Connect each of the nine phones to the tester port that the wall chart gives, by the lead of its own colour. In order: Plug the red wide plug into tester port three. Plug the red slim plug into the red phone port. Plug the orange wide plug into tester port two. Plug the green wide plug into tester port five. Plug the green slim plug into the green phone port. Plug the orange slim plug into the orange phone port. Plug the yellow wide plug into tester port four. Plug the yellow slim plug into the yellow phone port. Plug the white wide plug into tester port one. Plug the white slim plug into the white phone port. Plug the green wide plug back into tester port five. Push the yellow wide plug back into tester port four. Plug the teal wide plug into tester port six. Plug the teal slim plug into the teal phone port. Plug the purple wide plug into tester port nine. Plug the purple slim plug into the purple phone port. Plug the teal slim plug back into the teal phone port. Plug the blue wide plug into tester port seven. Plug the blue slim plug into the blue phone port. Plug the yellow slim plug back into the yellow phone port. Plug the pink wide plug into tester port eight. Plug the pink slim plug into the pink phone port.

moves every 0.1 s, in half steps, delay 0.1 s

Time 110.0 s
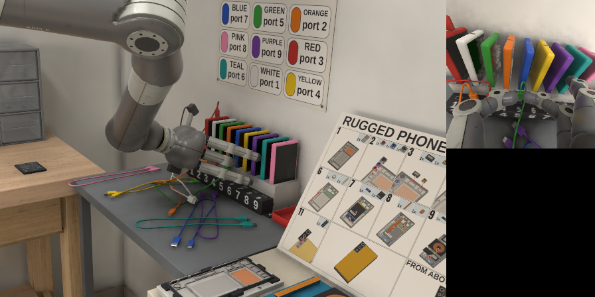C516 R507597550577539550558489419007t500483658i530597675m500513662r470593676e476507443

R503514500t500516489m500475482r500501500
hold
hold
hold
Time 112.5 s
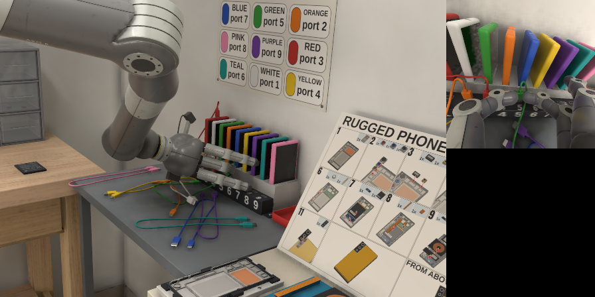C516 R508601551582537543551485415007t500483658i530594677m500513662r470594677e475515447

R501506498t500511494m500481487
R500508500t500513492m500478485
R500510500t500514491m500476483
R500512500t500516490m500474481
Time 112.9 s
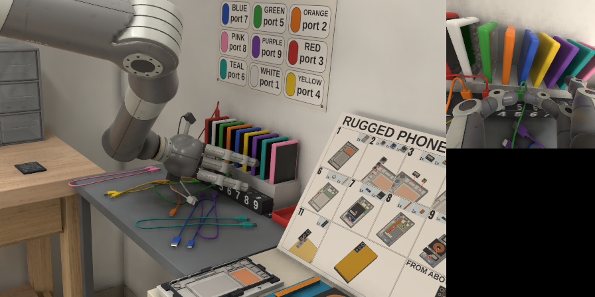C516 R508602551583537543551485415007t500483658i530595676m500513661r470594676e474515447

R500514500
R500514500
R501514498
hold
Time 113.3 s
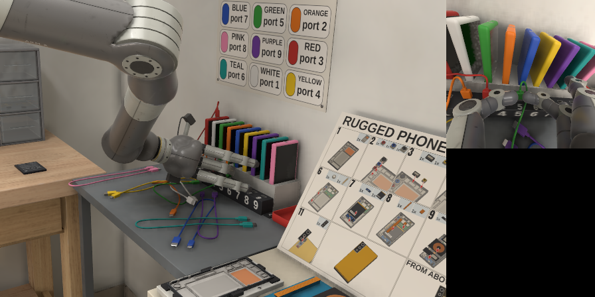C516 R508602551583536543551484415007t500483658i530595676m500513661r470595676e474516447

hold
hold
R502512501t500510494m500482489
R502510501t500502499m500495498
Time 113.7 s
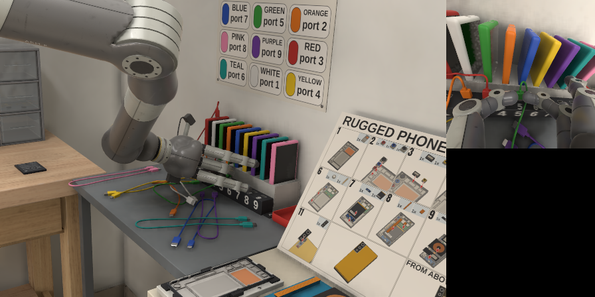C516 R508602551583536543551484415007t500483658i530595676m500513661r470595676e474516448

Rt500499500m500501500
Rt500497500m500503500
R502506501502500501500t500496500m500504500
R500504500t500498500m500503500
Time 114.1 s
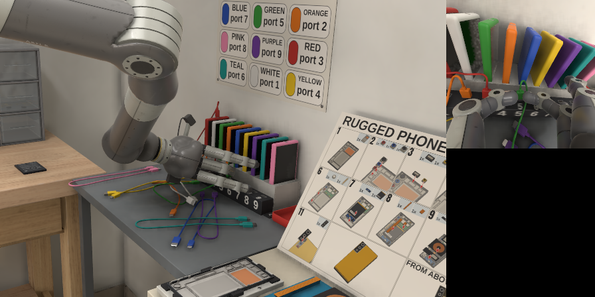C516 R508603551583537543551483416008t500482658i530595676m500514661r470595675e474516448

R500494500i500502499m500502500r500501500
R503484500505498507500r500502499
R507482501505498510500e506484481
R512486505506500511500i500510495m500500499r500510495e506482481
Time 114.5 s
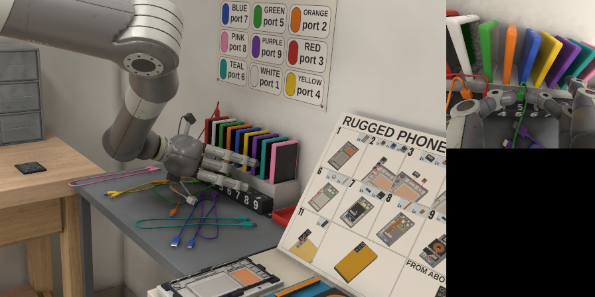C516 R508602551582538543551485416014t500480658i530596676m500517661r470596675e475514447

R515492507507498514500i500514492r500512494
R518494507505498512500i500511494
R519496503503498508500i500510494r500505497
Ri500506496
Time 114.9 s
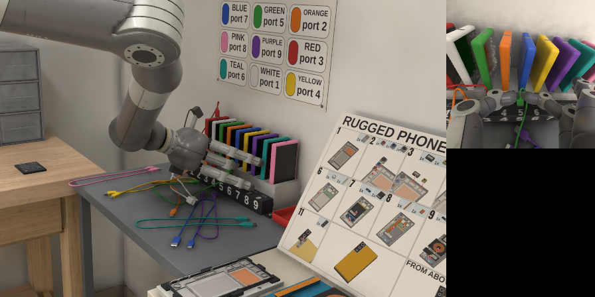C516 R510599552579543544552493415013t500480658i530608669m500517661r470607670e476511445

Ri500503498
Ri500501500
Rt500504500i500513490m500496500r500516488
R506500500t500502499i500509492m500496498r500515489
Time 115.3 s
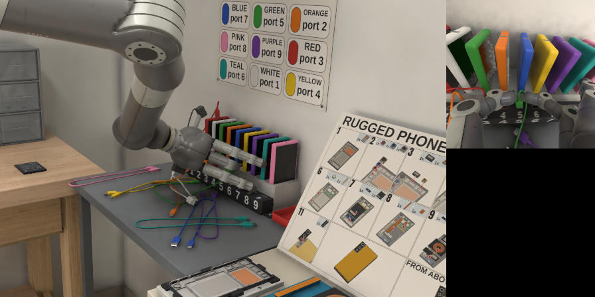C516 R511599552578544545552494415013t500480658i530615665m500517661r470609668e476510444

R504500501t500507497i500503497m500489494r500506495
R502500501t500510494i500493506m500483490r500492506
Ri500492506m500486492r500492506
R500504500t500507497i500492506m500491496r500492506
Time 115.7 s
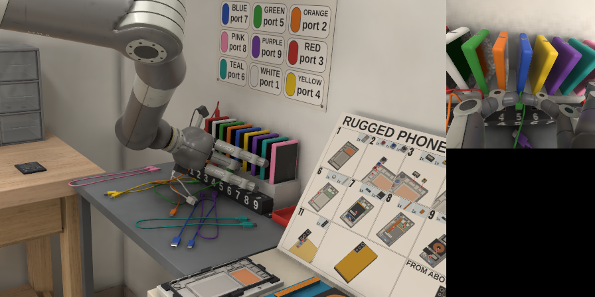C516 R512599552578544546553494415000t500486656i530621660m500508656r470619662e476509444

R500508500t500504500i500492506m500496500r500492505
R497510500t500500501i500492505m500501502r500492505
R498512499t500500502i500492505m500502503r500492505
R498516499i500492505r500493504
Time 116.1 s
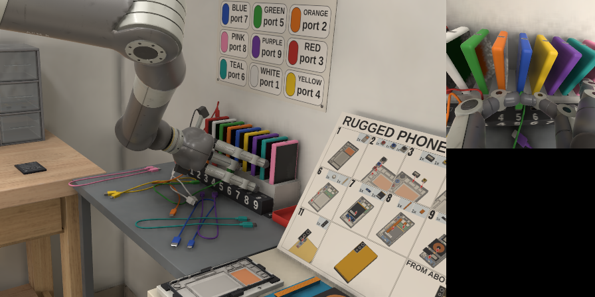C516 R512600552578543546553494415000t500487656i530615665m500507657r470608669e476510444

R498518499i500493505r500500501
R497516500t500501500i500497502r500506496
R498520499i500501500m500500501r500510494
R498522499i500502498r500509494
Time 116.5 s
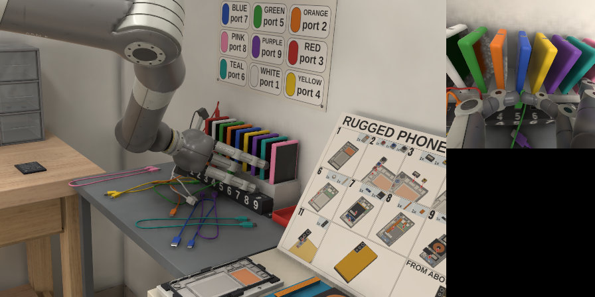C516 R512600552578543545553494415001t500486657i530613666m500510659r470606671e476510444

R497522497i500503498r500508494
Ri500503497r500506495
R500522497i500504497r500505496
Ri500503497r500504497
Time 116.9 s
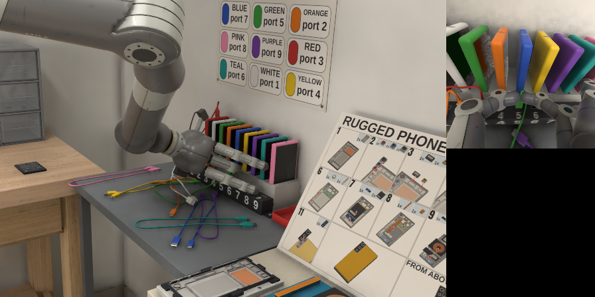C516 R512602552578543546553494416001t500486657i530617663m500510659r470616664e476511444

Ri500503498r500503498
R501514498i500502498
R500508500t500499501i500502498m500502501r500502498
R502502501t500497501i500503498m500504501r500503498
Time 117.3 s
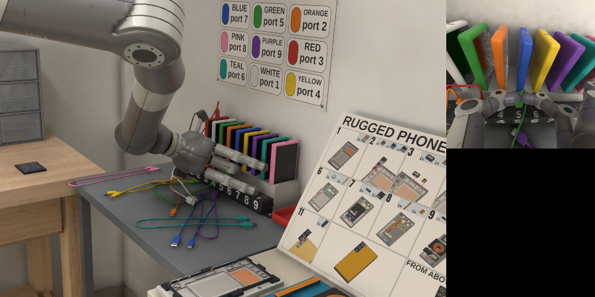C516 R512602552578543546553494416001t500486657i530621660m500510659r470621660e476511444

Rt500495501i500504497m500506501r500504497
R502502501m500506501
Rt500496501m500506501
R500500500t500496501m500505501
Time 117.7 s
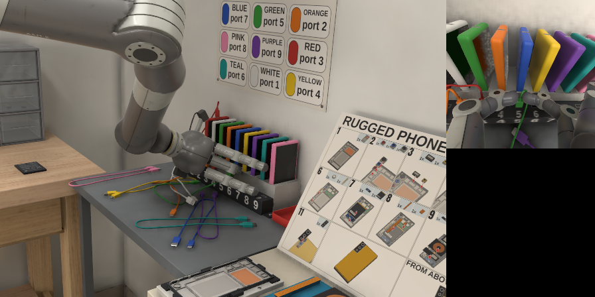C516 R512602552577544546553494416008t500483657i530625657m500514659r470624657e476510444

R487492491
R470480482m500504502r500501499
R455466472t500500501m500500501
R448460468497498500500t500501500m500499500
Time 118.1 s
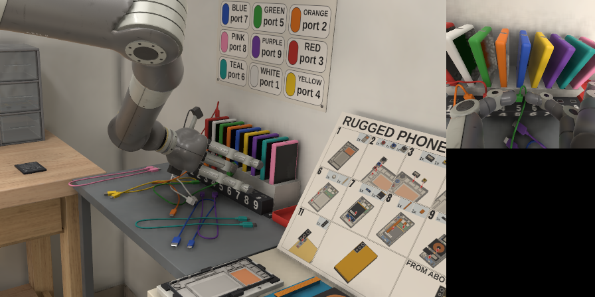C516 R507599549577544546553494416015t500480658i530625657m500519661r470623658e476510442

R452468470490486502500m500498499r500502498
R458478475485474505500
R467486480478464507500e501402477
R472492484471456509500e494388482
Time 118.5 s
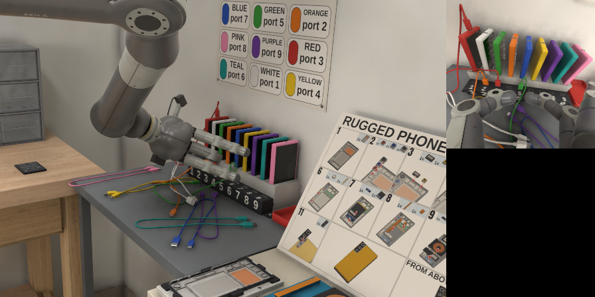C516 R497592543569550552565489425013t500481658i530625657m500517660r470623659e477499436

R475496486470454511500e487382494
R475496486471454512500
R474496488471452512500
R474498488468452512500
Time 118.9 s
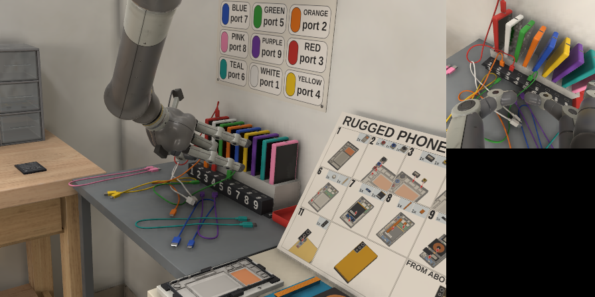C516 R491592540546566559587481454012t500481658i530625657m500517660r470623659e475475434

R475498489468454512500
R475496492470454511500
R474496491470452511500
R475496492470452511500
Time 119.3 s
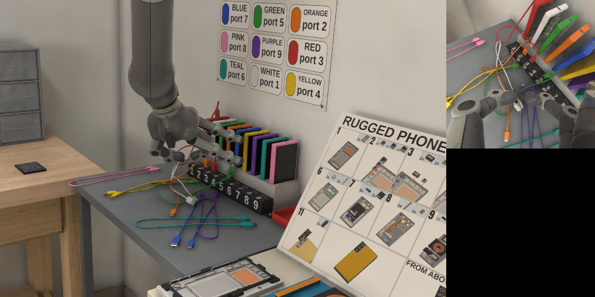C516 R484592537520582554598481492012t500481658i530625657m500517660r470623659e467455443

R474496493470454511500
R474496496468454510500
R474498499470454501500
R472502502472454489500
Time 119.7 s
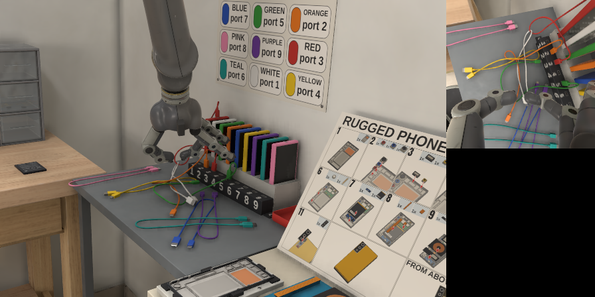C516 R478591535498593538595490530012t500481658i530625657m500517660r470623659e457444460

R472504505473454485500
R472504511475452483500
R479506516476452482500
R486508520479454479500
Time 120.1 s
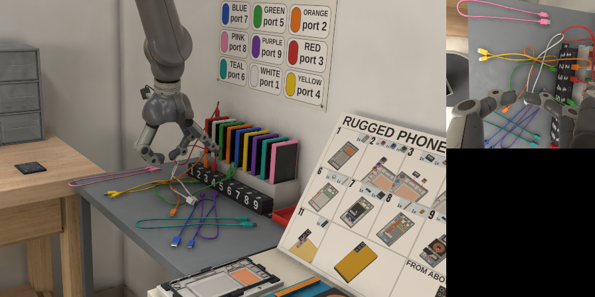C516 R471593536498598519576489564012t500481658i530625657m500517660r470623659e445441477

R492508522481454476500
R498510527482452474500
R502510531485452474500
R507510532487454473500
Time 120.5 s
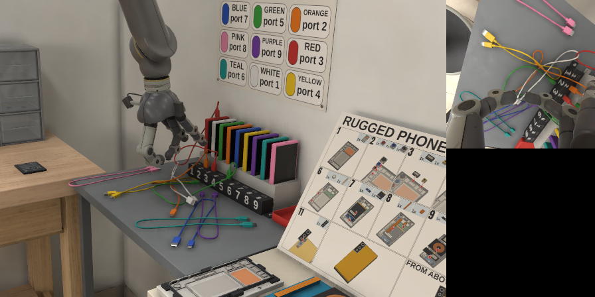C516 R470595541510599508547488587012t500481658i530625657m500517660r470623659e433442492

R516512537491454471500
R522514542496452470500
R530516545501452472500
R535514546502454470500
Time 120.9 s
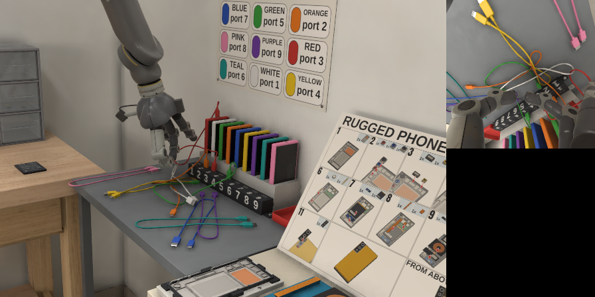C516 R475598549528596509510487599012t500481658i530625657m500517660r470623659e421446504

R535514546503454469500
R535514546505454470500
R531518540505456473500
R528522532504462477500
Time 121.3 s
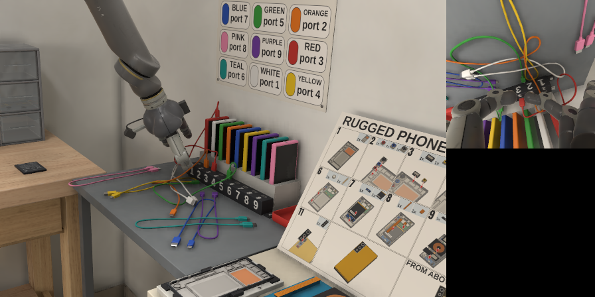C516 R483601559542588524473487595012t500481658i530625657m500517660r470623659e411455514

R516532521503478484500
R506538511
R502526504
hold
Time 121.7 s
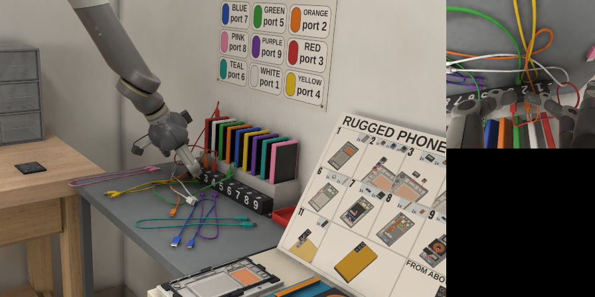C516 R486608563545584531460489591012t500481658i530625657m500517660r470623659e404467521

hold
hold
R491514492497500500500
R485526484493500502500
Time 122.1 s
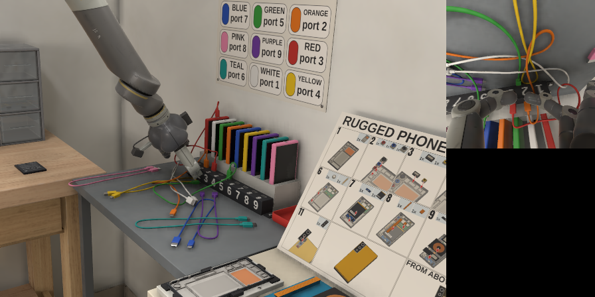C516 R486608563546583531460489591012t500481658i530625657m500517660r470623659e403468522

R486526488
R494522495
R497520497499500502500
R499516502
